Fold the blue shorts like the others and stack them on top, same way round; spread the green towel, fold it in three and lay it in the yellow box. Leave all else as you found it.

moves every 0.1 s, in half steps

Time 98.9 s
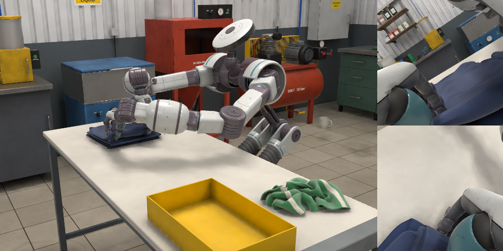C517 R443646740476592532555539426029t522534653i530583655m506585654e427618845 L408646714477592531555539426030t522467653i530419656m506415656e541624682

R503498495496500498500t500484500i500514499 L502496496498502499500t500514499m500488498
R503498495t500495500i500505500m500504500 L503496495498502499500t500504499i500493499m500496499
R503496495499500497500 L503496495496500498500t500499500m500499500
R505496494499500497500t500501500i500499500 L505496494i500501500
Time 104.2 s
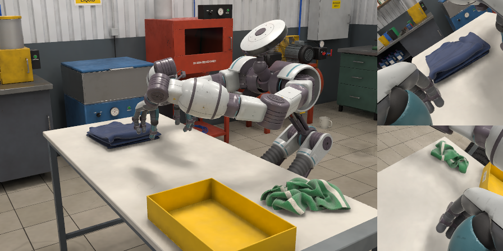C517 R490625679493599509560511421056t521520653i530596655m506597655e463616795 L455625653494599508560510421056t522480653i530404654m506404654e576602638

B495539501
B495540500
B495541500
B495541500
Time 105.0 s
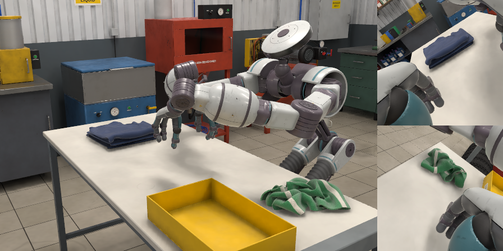C517 R512625652493599509560511421056t521520653i530596655m506597655e485616767 L478625626494599508560510421056t522480653i530404654m506404654e599602612

B495542500
B495542500
B494542501
B494542501
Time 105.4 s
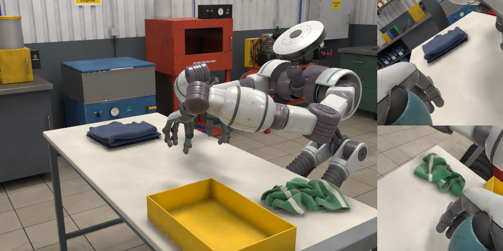C517 R524625638493599509560511421056t521520653i530596655m506597655e497616753 L489625612494599508560510421056t522480653i530404654m506404654e610602598

B495541501
B495540500
B495539500
B495538500
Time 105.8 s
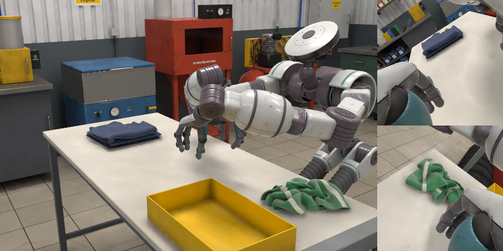C517 R535625625493599509560511421056t521520653i530596655m506597655e508616740 L500625598494599509560510421056t522480653i530404654m506404654e621602585

B495538501
B495537501
B495536501
B496534500
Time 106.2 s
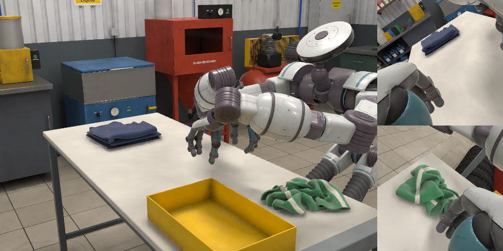C517 R545625613493599509560511421056t521520653i530596655m506597655e518616728 L511625586494599508561511421056t522480653i530404654m506404654e632602572

B496533500
B496532500
B496530501
B496529501
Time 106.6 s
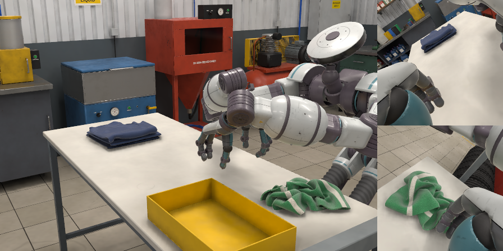C517 R554625602493599509561511421056t521520653i530596655m506597655e527616717 L519625576494599508561511421056t522480653i530404654m506404654e641602562

B496527501
B497526500
B497524500
B497522500
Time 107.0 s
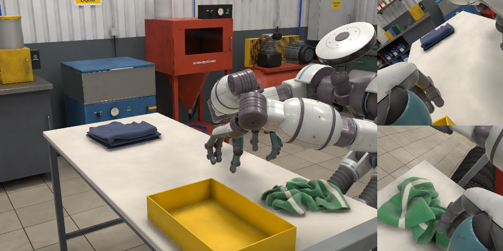C517 R561625594493599509561511421056t521520653i530596655m506597655e534616708 L526625567494599508561511421056t522480653i530404654m506404654e648602553

B497520500
B498518500
B498516500
B498514500
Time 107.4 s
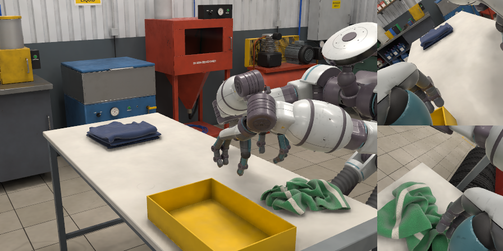C517 R566625588493599509561511421056t521520653i530596655m506597655e539616702 L531625562494599508561511421056t522480653i530404654m506404654e653602547

B498512500
B499510501
B499508501
B499506500
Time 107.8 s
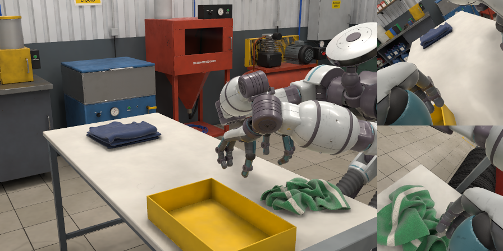C517 R569625585493599509561511421056t521520653i530596655m506597655e542616699 L534625558494599508561511421056t522480653i530404654m506404654e656602544

B500504500
hold
hold
hold
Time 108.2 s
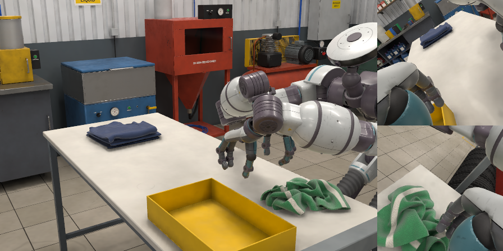C517 R569625584493599509561511421056t521520653i530596655m506597655e543616698 L534625558494599508561510421056t522480653i530404654m506404654e657602543

hold
hold
hold
E501500
E514504
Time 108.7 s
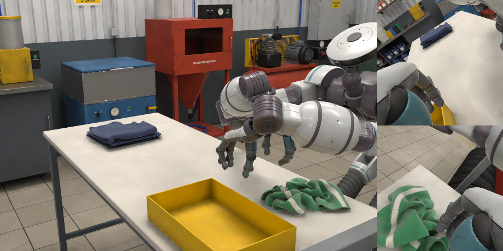C517 R569625584493599509561511421056t521520653i530596655m506597655e543616698 L534625558494599508561510421056t522480653i530404654m506404654e657602543

E537512
E556518
E557518
hold
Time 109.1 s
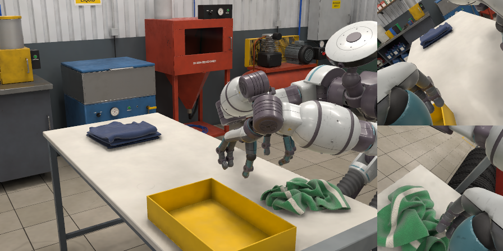C517 R569625584493599509561511421056t521520653i530596655m506597655e543616698 L534625558494599508561510421056t522480653i530404654m506404654e657602543

hold
hold
hold
hold
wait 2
